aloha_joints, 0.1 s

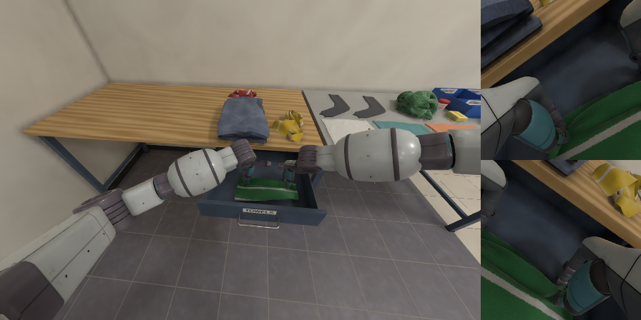R joints -56 137 56 105 51 -50 83, 728 -181 694, -18 0 -98, 98 -1 -18, 0, tips 21 45 154, 32 62 155, 7 62 155. L joints 79 28 -64 99 31 -84 59, 734 17 694, -18 1 -98, -98 2 18, 0, tips 23 -49 153, 25 -68 155, 6 -59 153. Torso joints 376. Base. Head 5 45. Camera 235 7 1328, 70 6 -71, 9 -100 0
[1.380, 0.485, -1.116, 1.734, 0.544, -1.473, 1.025, 0.00, 0.023, -0.049, 0.153, 0.025, -0.068, 0.155, 0.006, -0.059, 0.153, -0.981, 2.390, 0.969, 1.827, 0.886, -0.869, 1.447, 0.00, 0.021, 0.045, 0.154, 0.032, 0.062, 0.155, 0.007, 0.062, 0.155, 0.376, 0.000, 0.000, 0.000, 0.087, 0.785]

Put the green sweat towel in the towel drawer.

[1.378, 0.484, -1.122, 1.722, 0.539, -1.456, 1.025, 0.00, 0.025, -0.079, 0.140, 0.029, -0.045, 0.146, 0.007, -0.052, 0.149, -0.986, 2.393, 0.969, 1.818, 0.882, -0.864, 1.449, 0.00, 0.025, 0.077, 0.140, 0.028, 0.041, 0.145, 0.007, 0.052, 0.149, 0.375, 0.000, 0.000, 0.000, 0.088, 0.785]
